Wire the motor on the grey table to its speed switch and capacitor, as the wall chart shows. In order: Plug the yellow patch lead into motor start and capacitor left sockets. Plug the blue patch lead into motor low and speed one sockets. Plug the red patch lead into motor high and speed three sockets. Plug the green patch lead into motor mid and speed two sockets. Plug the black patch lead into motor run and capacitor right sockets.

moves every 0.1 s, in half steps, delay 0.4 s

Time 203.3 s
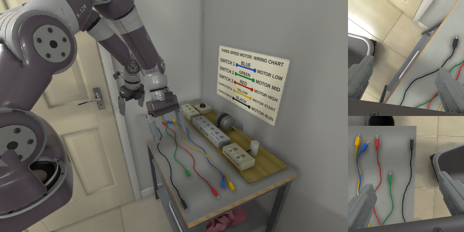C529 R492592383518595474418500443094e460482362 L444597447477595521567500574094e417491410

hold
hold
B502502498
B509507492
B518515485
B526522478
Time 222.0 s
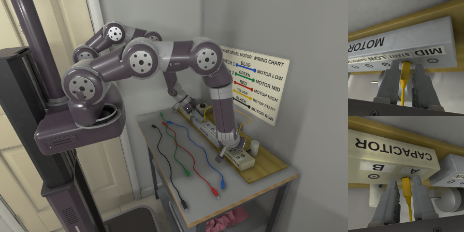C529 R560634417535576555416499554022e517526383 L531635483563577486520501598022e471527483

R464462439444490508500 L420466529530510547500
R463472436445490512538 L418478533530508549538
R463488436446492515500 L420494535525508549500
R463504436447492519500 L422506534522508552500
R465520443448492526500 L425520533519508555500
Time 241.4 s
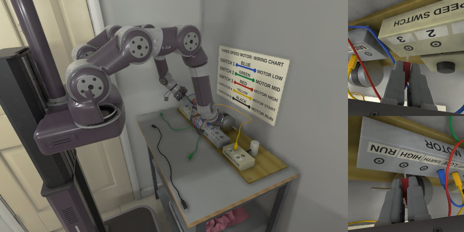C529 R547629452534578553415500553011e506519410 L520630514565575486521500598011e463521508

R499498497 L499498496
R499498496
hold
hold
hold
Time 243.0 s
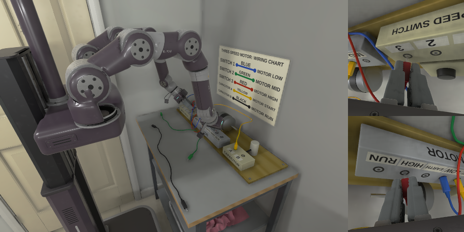C529 R547633452534577553415500553011e507523410 L520634514565575486521500598011e463525508

R497502497
R497504497 L499502497
R496512499497500501500 L499510497
R496520499497500503500 L499518497501500504500
R498524499496500505500 L499524497500500506500
R498528499494500504500 L499528497500500506500
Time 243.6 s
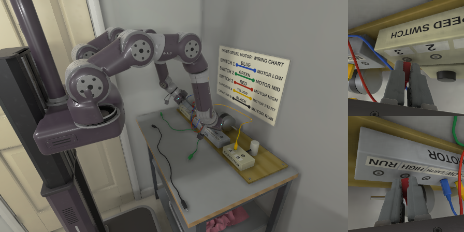C529 R547635452534577554415500553011e507524410 L520635514565574486521500598011e463526508

R496524499 L497524497
R496524499
hold
hold
R497508497499500504500 L497506497501500504500
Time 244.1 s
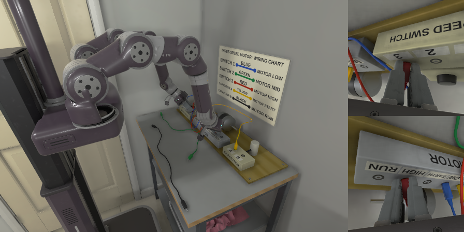C529 R547636453535577553415501553012e507527411 L520637514565574486521500598012e464529508

R495498496499500502500 L497498497499500502500
R495496496500500500500 L496494499500500500500
hold
hold
R496496499 L497496497
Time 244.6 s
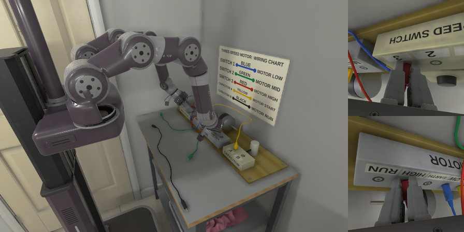C529 R547637453534577553415500553011e507527410 L520637514565575486521500598011e464529508

R498498499500500500511 L499498497500500500511
hold
hold
hold
R499498497 L496496499
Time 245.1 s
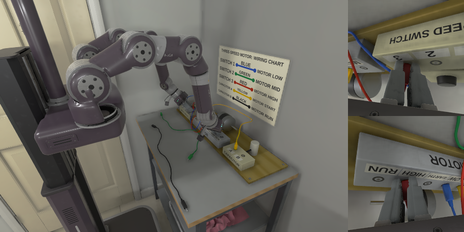C529 R547637453534577553416500554011e507526410 L520637514565575486521500598011e464528508

R493488491499500502500 L483480500499498502500
R485474482497502503500 L469464504499496504500
R480464474492502504500 L454454509508502513500
R475458468485502505500 L446450515521510524500
R472458465476502508500 L443454516529518531500
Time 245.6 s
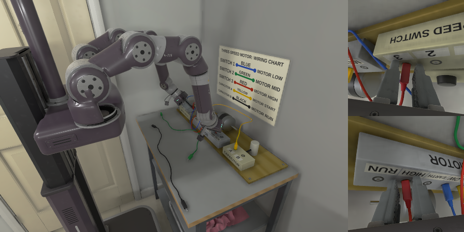C529 R546637452534578553415500553022e507526410 L519637514565575486521500598022e463528508

R469460462469502508500 L443460516532520535500
R465464460467502510500 L440466519534520537500
R461468461468502512538 L438472520535522538538
R458474462468502512500 L438478520536522536500
R456480461468500514500 L438484520534522535500
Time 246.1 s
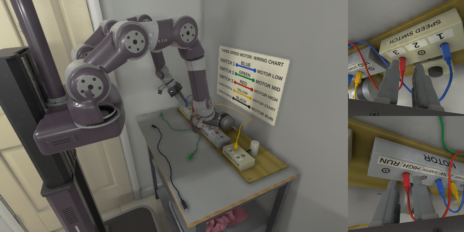C529 R541626445531586541417504555022e504513409 L506624518548587494530489595022e459511507

R456488461469500517500 L438494519534522537500
R456496463471500517500 L440502519534522537500
R454506467471500517500 L444508521534524537500
R454512469470500519500 L445512519531524538500
R459518473472502520500 L449518518531524538500
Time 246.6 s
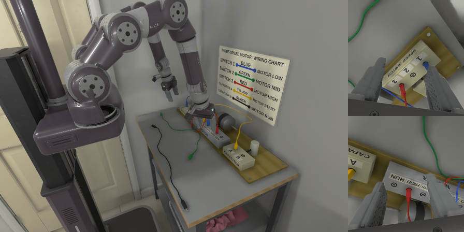C529 R530619434521597513416511554060e496499411 L490618524518597517555475580060e458498499

R462524474474502520500 L454524516532526537500
R467530478475502523500 L461530514530528536500
R471536481475502523500 L466536511530530536500
R475544487476502521500 L473542510530530534500
R479546488477504522500 L480544508530532530500
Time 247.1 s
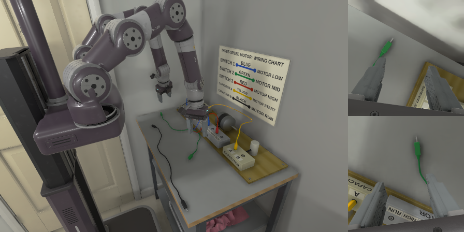C529 R519622426503599487415510552060e495500416 L476622530492590544579479557060e462502494

R484544492482506521500 L486542504527530524500
R491540495486506516500 L492536499526526518500
R495530496490506511500 L497526497519520511500
R497518497495504507500 L499516496513512507500
L497508497506506502500
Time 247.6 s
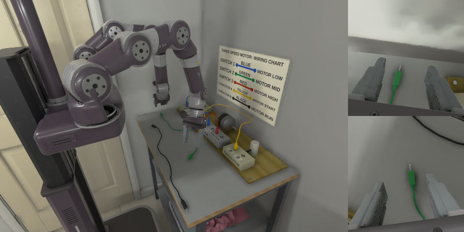C529 R512633422482592465415503552060e499516423 L469633533484571569596495528060e470521490

R498500499
L498498499
hold
hold
hold
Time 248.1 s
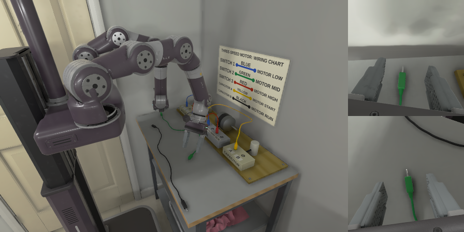C529 R511639422473587460417500555060e501528424 L468638533488560579599500515060e472534485

R497506497500500500463 L499506497500498500463
R496516499 L499514497500496500500
R496526499 L499522497500494500500
R498530499 L499528497500494500500
R498530499 L498532499500496500500
R498530499 L498528499500496500500
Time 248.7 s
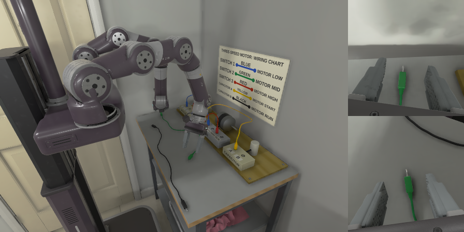C529 R511640422473587460417500555043e501528424 L468639533487560579599500516043e472535485

R499524497 L499522497
R499514497 L499514497
R499506497 L499506497
hold
hold
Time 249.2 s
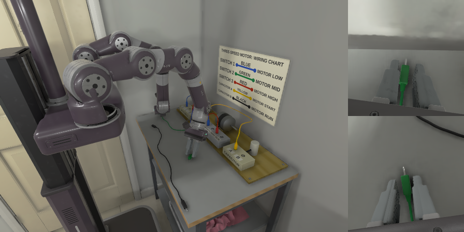C529 R511649422473587459417500555023e501537424 L468647533483560578598500521023e473543485

R498502499500500500477 L498500499500500500477
hold
hold
hold
hold
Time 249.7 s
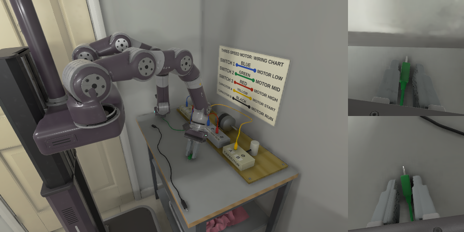C529 R511650422473587460417500555023e501538424 L468649533484560578598500520023e473545485

hold
R497484501501500498500 L499482497495496496500
R495464507504500495500 L499464496490490492500
R490446522514502490500 L496454492484478486500
R484436535527506484500 L495452490478468479500
R483434549533506480500 L497452490473464474500
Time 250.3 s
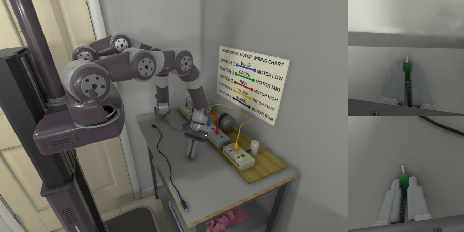C529 R511650422473587460417500555011e501539424 L468648533483560578598500521011e473545485

R483438560533504478500 L501452490473462469500
R484444569534502476500 L506454489473462467500
R487450574535500474500 L513454488475464468500
R490456577537498473500 L519456488476466466500
R491460580537500473500 L524458487475466464500
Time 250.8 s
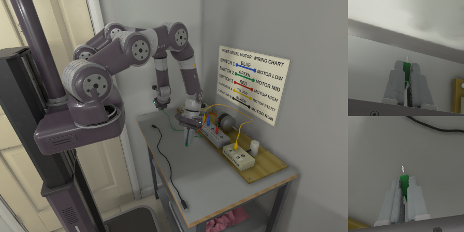C529 R508635432486597479419500558011e497517425 L468636531479577560588488546011e471526490

R497464582536500475500 L531460485475466462500
R501468583536498475500 L539464486475468462500
R506472587537500473500 L548468489476468460500
R512476587537502473500 L556472490476470460500
R523482585537504473500e487524530 L563480490477472458500
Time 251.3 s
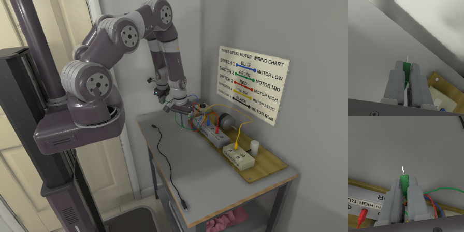C529 R505622453511599513419501558011e485501427 L473625527492594534562478575011e462506496

R535490582537506473500e495538532 L569490490477474458500
R549502572535508472500e505558529 L577500491475474457500
R560514559535512474500e514574526 L580512494473474457500
R567526545532514475500 L580524494473476457500
R567534532524514479500 L576532495475478457500
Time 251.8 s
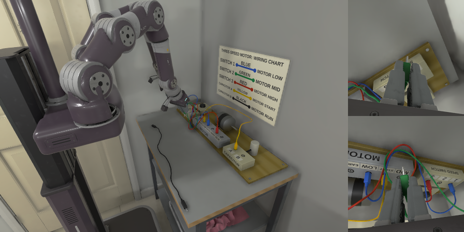C529 R510616477535583543420502560011e478501433 L488618525521597515528479594011e455498500

R557534518516510484500 L562534499482484466500
R542528508509506493500 L547532500491490478500
R525518502505504498500 L530522500496496486500
R513510498503502499500 L513510498
R505504498 L503504499
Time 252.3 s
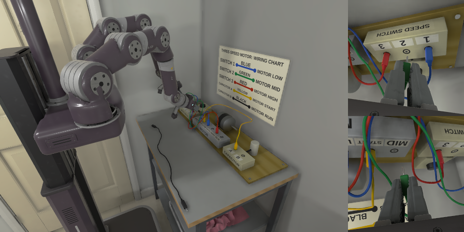C529 R526623491556560558428501569011e481520439 L509625524554584501501498600011e457510506

L501500498
hold
hold
R498502495507500492500 L501500496
R496504494514500486500
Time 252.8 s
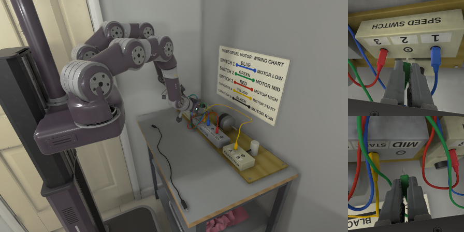C529 R531626492559556558430500571011e484529439 L515630524561580500498501600011e460519507

R497506497512500489500 L499502497
R499510497 L497506497
R499516497 L499508497
R499522496 L499510497
R499518497 L499510497
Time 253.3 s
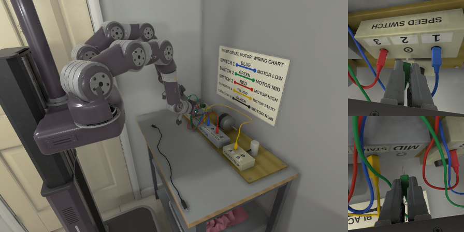C529 R531628492562549561429500571011e484532439 L515630524561580501499500600011e460519507

R497514497 L499510497
R499510497 L499510497
R499512497 L497514497
hold
hold
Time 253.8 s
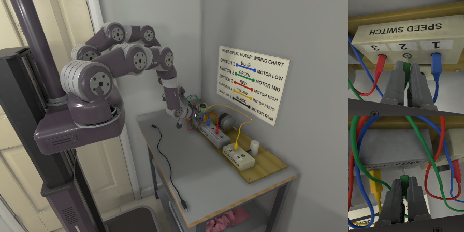C529 R531632492562548562430500571011e484538439 L515633524561580501499500600011e460522508

hold
R499512497497500501500 L499510497501500503500
R501520498497500503500 L501518498501500504500
R501526498 L501524498500500506500
R501528498496500505500 L501528498
R501526498 L499524497
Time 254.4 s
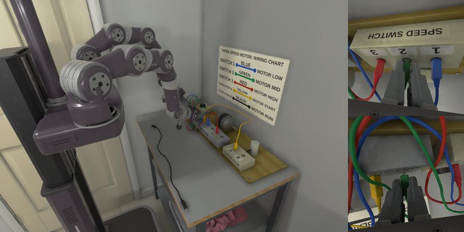C529 R531634492562547562430500571011e483540439 L515635524561579501499500600011e460524508

R501526498494500506500
hold
hold
R499508496497500503500 L499508497499500504500
R499498496499500502500 L499498497499500502500
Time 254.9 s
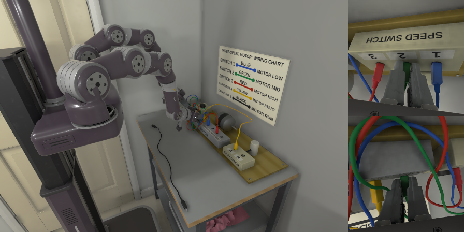C529 R531636492563547562430500571012e483543439 L515637524561579501499500600011e461527508

R499496496 L497494497500500500500
hold
hold
R499498497 L499496497
R499498497500500500511 L499498497500500500511
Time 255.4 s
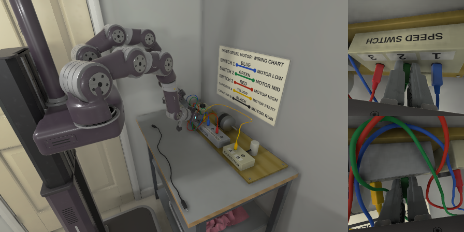C529 R531636492563547562430500571011e483543439 L515637524561580500499500600011e461526508

hold
L499498497
R501500498
R498496495 L499496497
R489482483497500501500 L489486496499498502500
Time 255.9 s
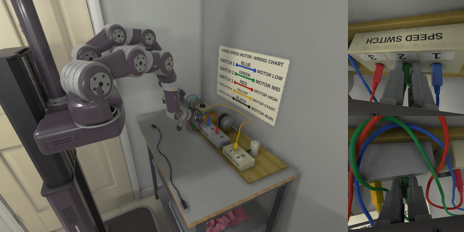C529 R531636492562548562430500571023e483542439 L515637524561580501499500600022e461526508

R479468469492500506500 L476472496499498504500
R471456450488500511500 L465462492499498508500
R465450430483498513500 L455458488502498513500
R465456418477494522500 L448456484507502522500
R467464408472490531500 L445458481513504530500
R469470400471488534500 L442466478513506534500
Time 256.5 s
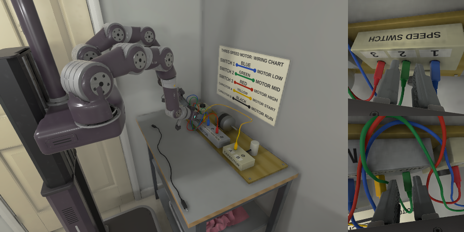C529 R529633489561551560430501571022e483536439 L513634524560580501498501600022e460522508

R469476396472488532538 L441472475513508534538
R470482394470488530500 L442476471513510534500
R472486393467488527500 L441482469511510534500
R473490391466486524500 L443488469509512535500
R475492390464486523500 L446492468509512535500
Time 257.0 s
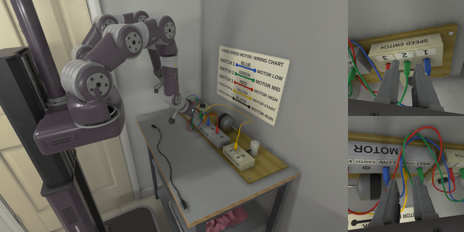C529 R520622466543575550425499566022e488510429 L499623521541591506500493600022e456505502

R479496386461484520500 L449498469509514535500
R479498386460482518500 L451502470508514532500
R480500400461482514500 L459504473507512528500e529502478
R484502414464482511500 L466504477506512525500
R484504418465482509500 L467506478506512525500
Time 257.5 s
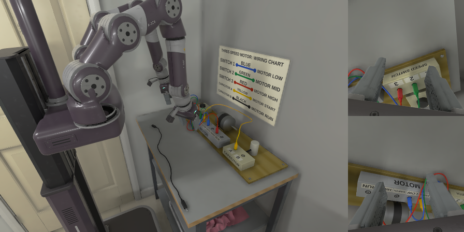C529 R512618437517594528417498556060e493495414 L484618513512598513514485598060e457496493

R483506409459478507500 L466508475508514526500
R482508400456474506500 L464512475507516528500
R484510401453470507500 L464516475508516531500
R488512407453468507500 L466518475508516531500
R488514413454468505500 L470520477508518531500
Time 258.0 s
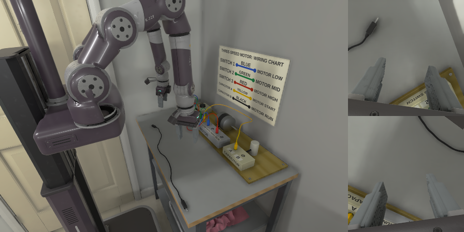C529 R507619411503600497409504541060e494493406 L474619507487597520531485594060e464496487

R489516416456466504500 L472522477508518531500
R491520418456464504500 L474524478509518529500
R488524419458464504500 L478528479511518529500
R489532424461462503500 L481534483512520527500
R491540429461460501500 L484536486512518526500
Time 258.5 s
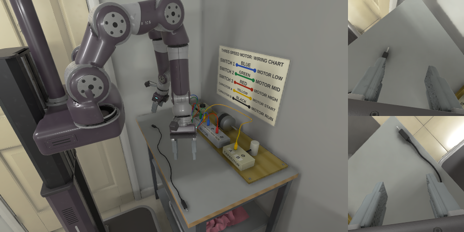C529 R504622386503590457401509511060e494501406 L465624500465588531549489586060e472505478

R494542445469462498500 L489536490511516523500
R494542464478468496500 L493532491510512519500
R494532481487476495500e475560498 L496524494509508512500e508532484
R496520492495484496500 L496516499506506508500
R497508497498492499500
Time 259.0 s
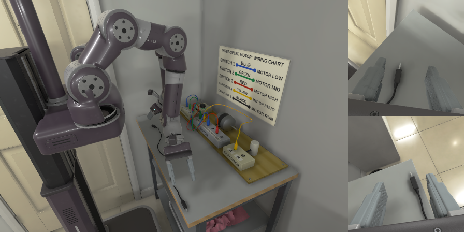C529 R501631364520569431403502474060e495522409 L459632495449572547566497575060e479522467

hold
L500500500
R499498502
hold
hold
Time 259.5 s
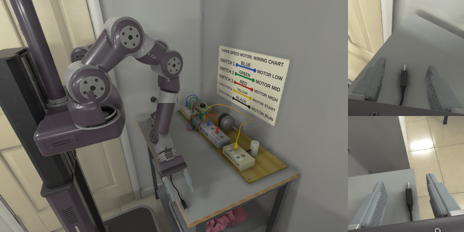C529 R501638359535561429410500456060e491536409 L459638494445562556571500570060e481533461

hold
L497500501
hold
L497498501
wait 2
R498500499501500498460 L497500501500500500463
